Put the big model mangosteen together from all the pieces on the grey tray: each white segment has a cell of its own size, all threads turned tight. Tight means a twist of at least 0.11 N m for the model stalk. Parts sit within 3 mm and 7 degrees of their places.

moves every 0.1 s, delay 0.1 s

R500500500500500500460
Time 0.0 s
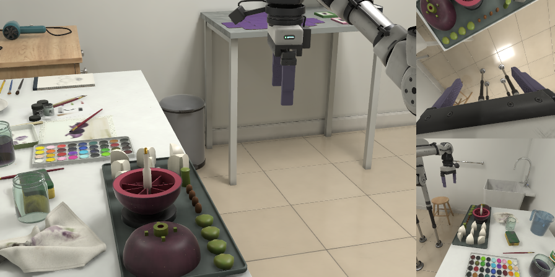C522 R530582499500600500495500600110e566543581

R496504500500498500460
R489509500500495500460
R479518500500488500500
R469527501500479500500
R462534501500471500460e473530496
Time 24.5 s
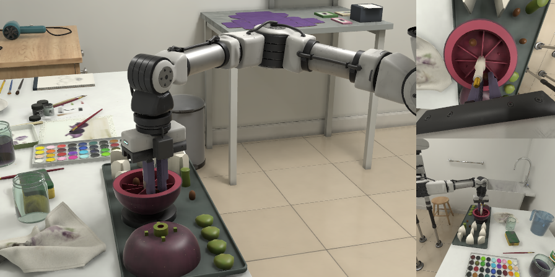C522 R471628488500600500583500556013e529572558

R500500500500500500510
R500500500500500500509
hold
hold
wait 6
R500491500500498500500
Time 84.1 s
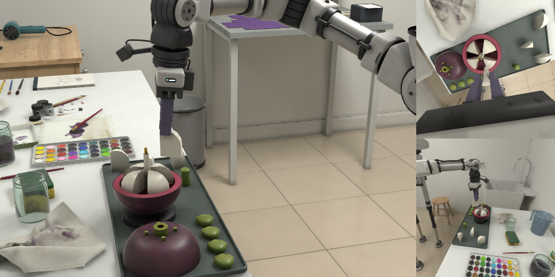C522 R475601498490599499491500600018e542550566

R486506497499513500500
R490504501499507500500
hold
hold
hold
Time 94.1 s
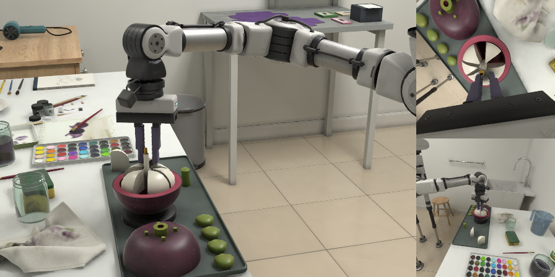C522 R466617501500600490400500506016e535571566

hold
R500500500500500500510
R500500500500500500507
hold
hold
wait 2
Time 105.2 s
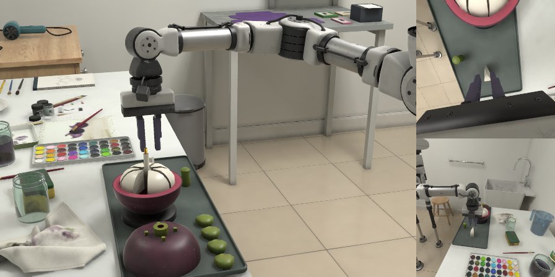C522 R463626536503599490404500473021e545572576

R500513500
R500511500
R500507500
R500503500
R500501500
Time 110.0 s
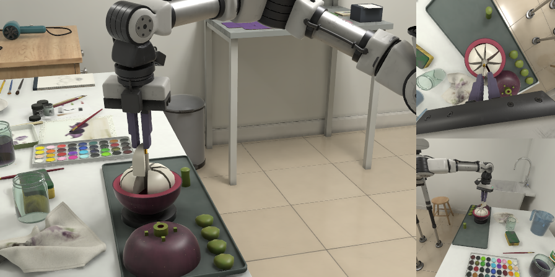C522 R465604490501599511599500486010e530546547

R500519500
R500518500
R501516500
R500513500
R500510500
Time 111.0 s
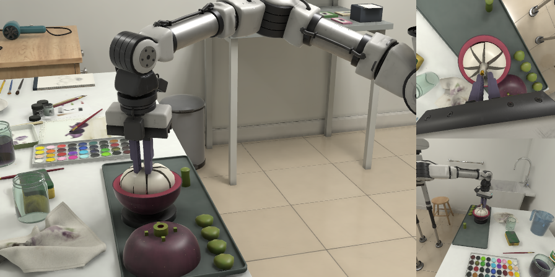C522 R465617490501599511599501486010e529552549

hold
R500500500500501500523
hold
R500500500500500500500
hold
hold
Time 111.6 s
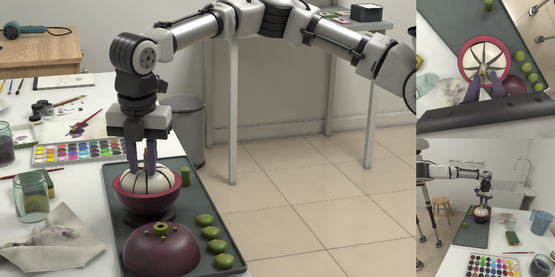C522 R465617490501599511599501486031e529552549

hold
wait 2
R502495493500494500500
R504491485499486500500
R508493473498473500500
R511498464496462499500e494505492
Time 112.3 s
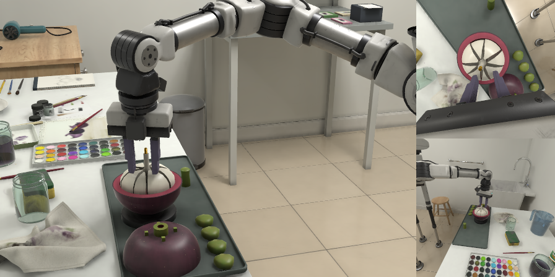C522 R466615487500599510600501495033e528552548

R513503459496454498500e492508490
R513506459496452498500e490512488
R513509460497455498500e488514485
R512510463498460498500e489513484
R510511472498471498500
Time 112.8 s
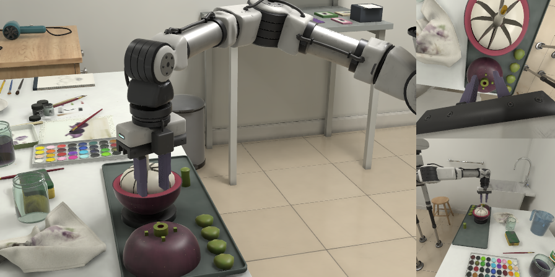C522 R473617467498600502574500568033e524557542

R506510482499482498500
R503506492499491499500
R501502497
hold
hold
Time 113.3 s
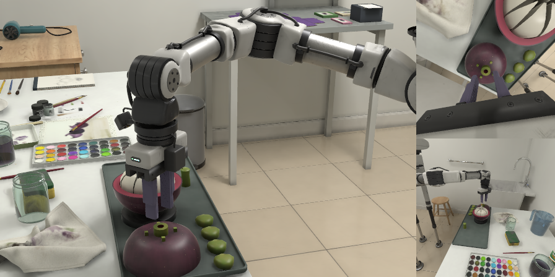C522 R476621458500600500549500587033e521561538

R500511501
R500521501
R500522500
R500516500e498504498
R500511500
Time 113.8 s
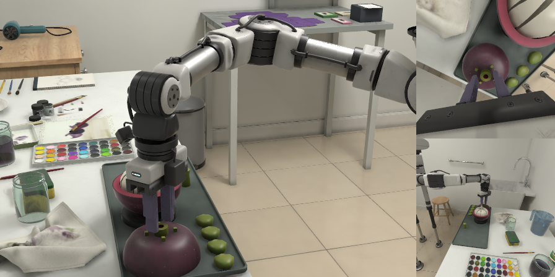C522 R476628458500600500549500587033e520564538

R500507500
hold
R500501500
hold
hold
R500500500501500500493
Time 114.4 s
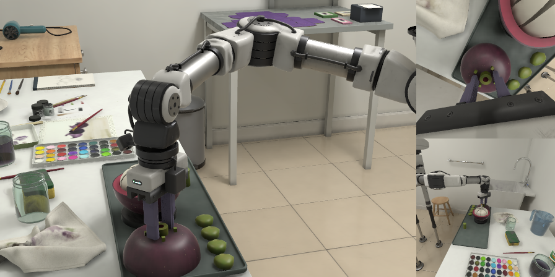C522 R476631458500600500549500587033e520565538

hold
R500500500500500500500
hold
R500500500500500500493
hold
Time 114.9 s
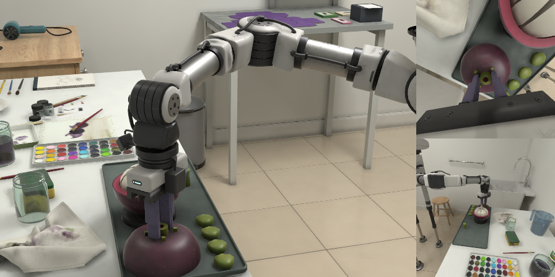C522 R476631459500600500549500587025e520565538

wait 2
R500494500500500500493
R500485500500500500504
R500471500
R500456500e504479498
R499445502e506474498
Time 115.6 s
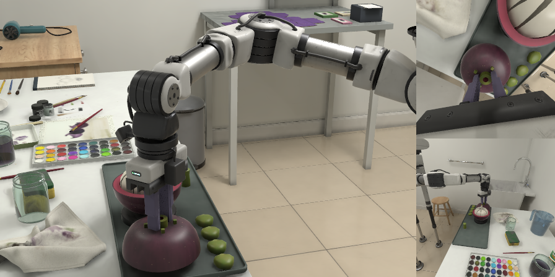C522 R476625458500600500549500587025e521563538

R499440505e508472498
R496444516e510475504
R493452530e513479513
R489464544e515486522
R487475553e516493527
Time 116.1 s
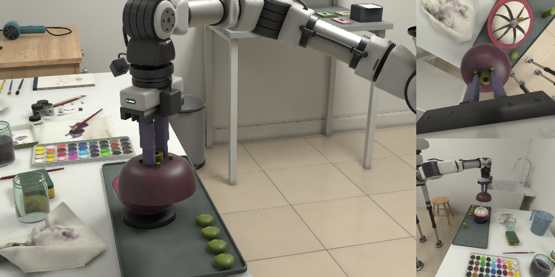C522 R474597465500600500549500587025e525550540

R486487555e515498527
R487496552500500500500e514502525
R490502542e511504520
R493505529e507505514
R496505516e503503507
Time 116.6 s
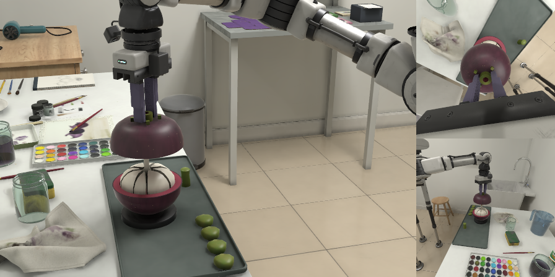C522 R467591492500600500549500587025e532549553

hold
hold
hold
R500508500
R500517500
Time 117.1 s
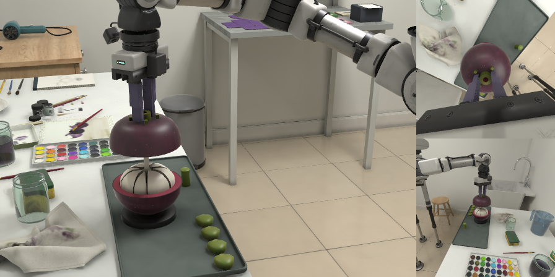C522 R466592496500600500549500587025e533550555

R500522500
R500520500500500501500
R500516500
R501512500e500503502
R500510500e500502501
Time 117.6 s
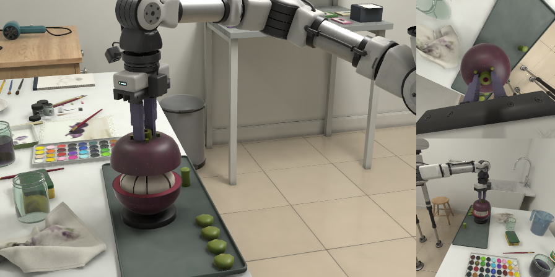C522 R466602496499600500549500587025e533555557

R500507500e499502500
R500504500e499502500
R501502499
R501501500
R500502501
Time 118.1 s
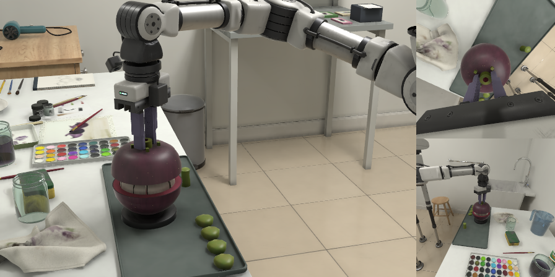C522 R466606496499600500549500587025e533556558

R500503500
R500505499
R500507500
R500508500
R500507500
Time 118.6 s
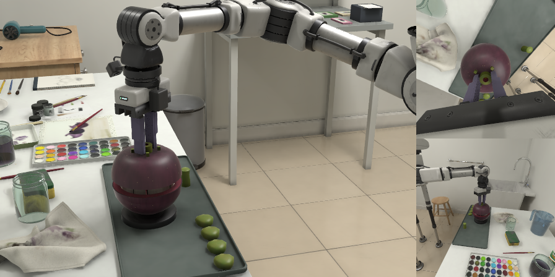C522 R466609496499600500549500587025e532558558

R500506500
R500505500
R500503500
hold
hold
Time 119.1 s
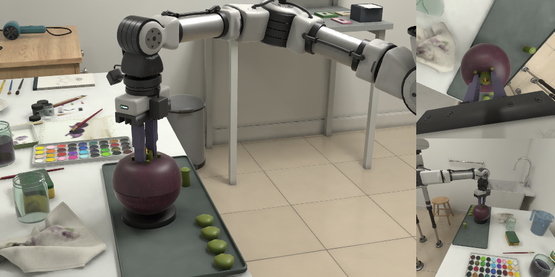C522 R466612496499600500549500587025e532560559

R500500500500500500515
hold
hold
hold
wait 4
R504492498
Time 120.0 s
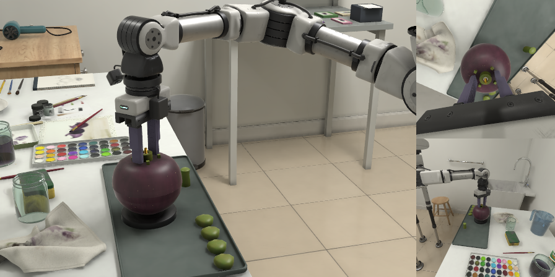C522 R466612496499600500549500587040e532560559

R510484494500501500500e503488499
R524486485e506487502
R537496477500502499500e507491505
R545509472500502499500e505497505
R548520470500502499500e502501503
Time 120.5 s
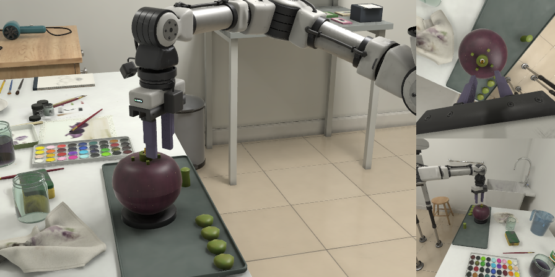C522 R476608490499600500551500586040e534555560

R545529472500502499500
R536532477
R523529485499501500500
R512522492
R505512497
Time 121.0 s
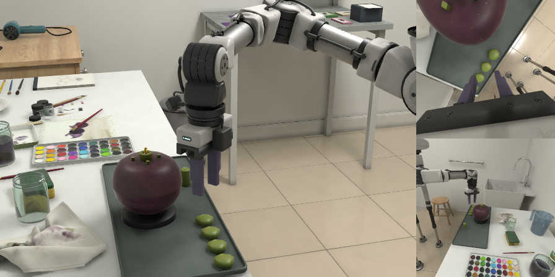C522 R496622478500600501553500585040e534559561

hold
hold
hold
R499515500e498504499
R499530500e496510498
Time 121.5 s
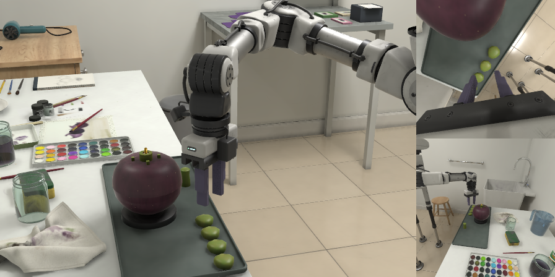C522 R497625477500600500553500585040e533560561

R500533500
R500527501500501500500
R500520501
R500515500500500500500
R500510500
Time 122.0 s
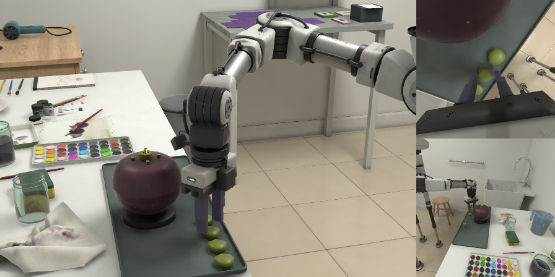C522 R497639477500600500554500584040e532567560

R500507500
hold
R500501500
hold
hold
R500500500500500500493
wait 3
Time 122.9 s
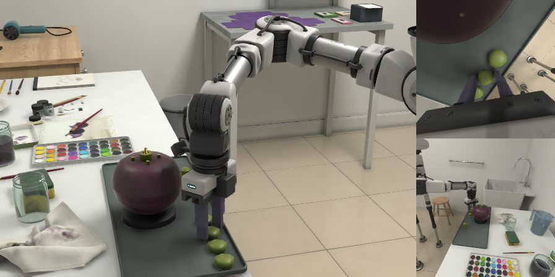C522 R497642477500600500554500584040e531568560

R500500500500500500493
hold
hold
hold
R500495500
R500486500
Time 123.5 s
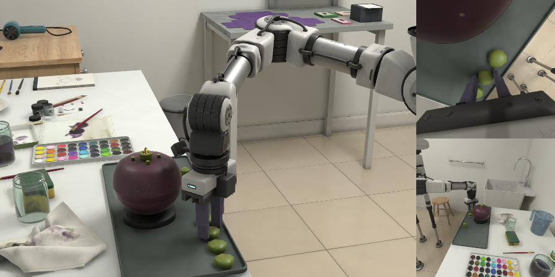C522 R497642477500600500554500584034e531568560

R499471501e504484501
R497457503e506477501
R491447509e509475503
R484446517e510478504
R476451525e510481504
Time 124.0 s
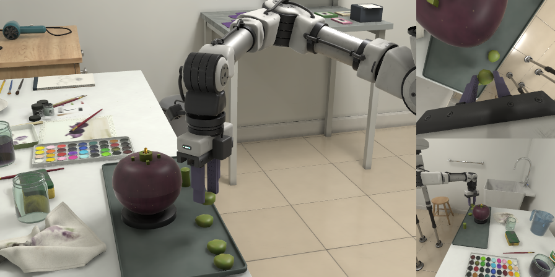C522 R494622480500600500554500584034e534560561

R468459531e509485504
R462468536
R458478540
R458488538
R461497533
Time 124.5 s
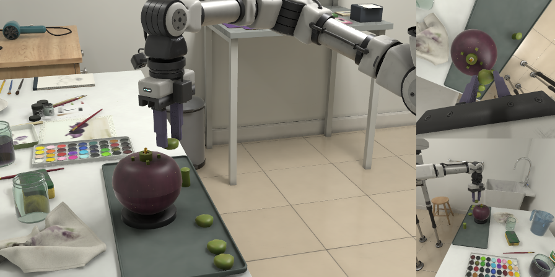C522 R475604497501600500554500584034e538554563

R470504522e494503494
R481508508
R490508499
hold
hold
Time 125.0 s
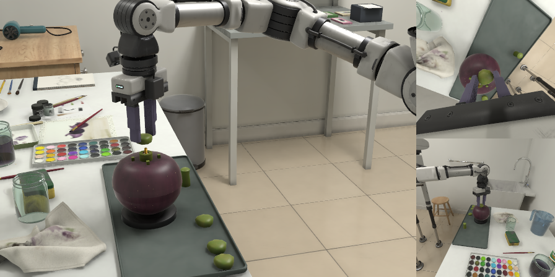C522 R464606504500600500554500584034e535556561

hold
R500504500
R500509500500500499500
R500509500
R500506500
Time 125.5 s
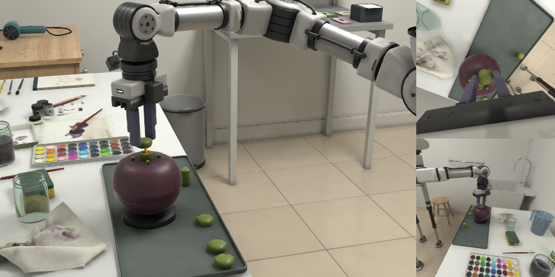C522 R464608504501600500554499584034e534557561

R500504500
R500503500
hold
R499501499
hold
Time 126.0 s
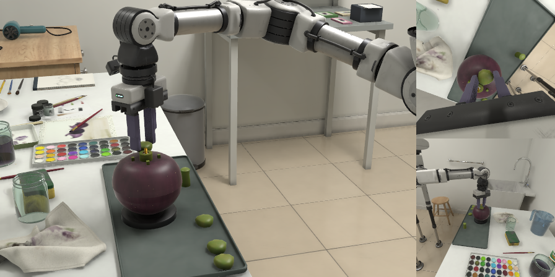C522 R464610504501600500554499584034e534559561

R500501500
hold
R501501501
R500502500
R500502500
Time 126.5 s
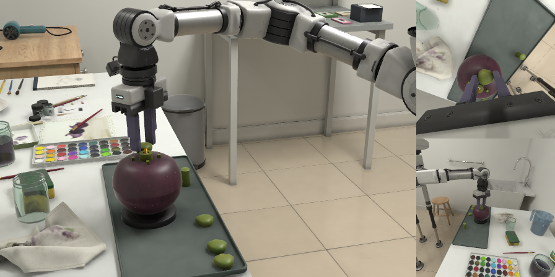C522 R464610504501600500554499584034e534559561

R500502500
R500502500
R500502500
hold
hold
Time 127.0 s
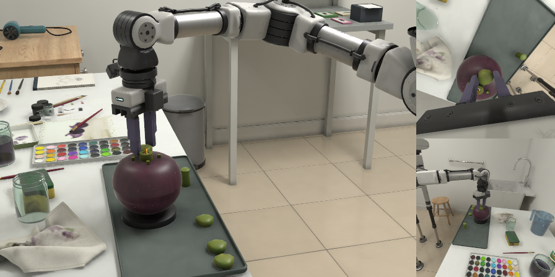C522 R464611504501600500554499584034e534560561

hold
R500500500500500500510
R500500500500500500506
hold
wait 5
R500490500
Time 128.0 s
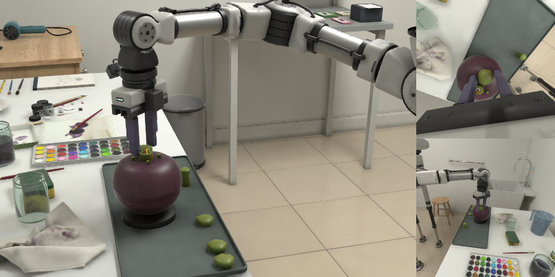C522 R464611504501600500554499584040e534560561

R501480498
R507474491e503485497
R516477483e504484498
R526488472e504488499
R534502462e502494499
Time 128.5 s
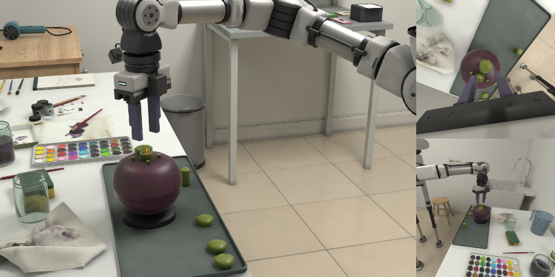C522 R467602501501600500554499584040e535554560

R538515458
R539523457500500500500
R537529458
R536531460e491506491
R533531464e490506489
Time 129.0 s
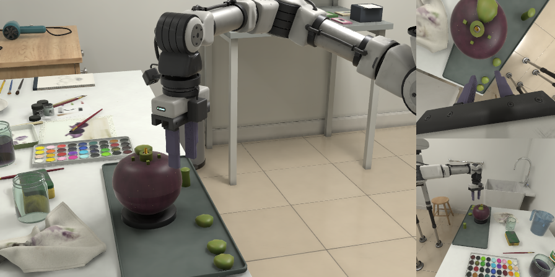C522 R487610480500600501554499584040e533555558

R528529470e489508488
R520524478e491509491
R512517486e494506493
R505509494
hold
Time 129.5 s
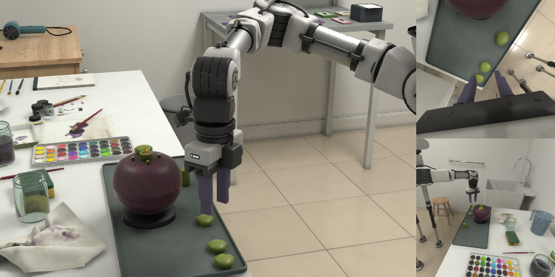C522 R500624466500600501554499584040e528558552

R500500500500499500500
hold
R500503500
R500516500
R501528500
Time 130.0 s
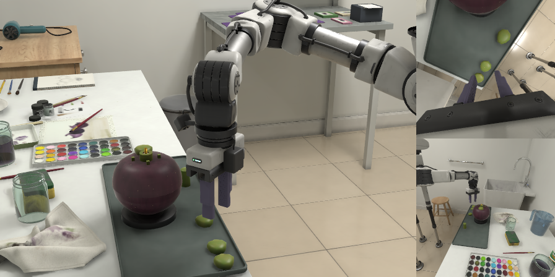C522 R500625466500600501553499585040e528559552

R501531500
R500527500
R500520500e498506499
R500515500
R500510500
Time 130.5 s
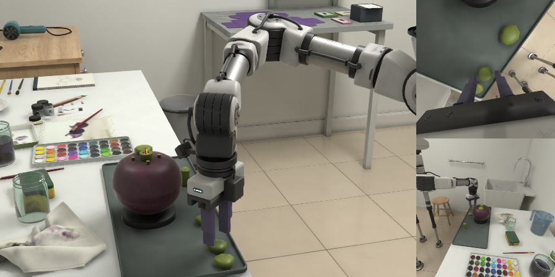C522 R500639466500600501553499585040e526566552

R499507500
hold
R500501500
hold
hold
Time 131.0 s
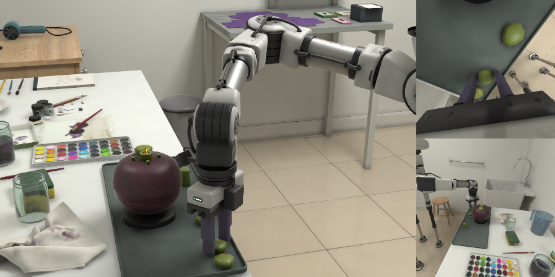C522 R500642466500600501553499585040e526567551

R500500500500500500493
hold
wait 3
R500500500500500500493
hold
hold
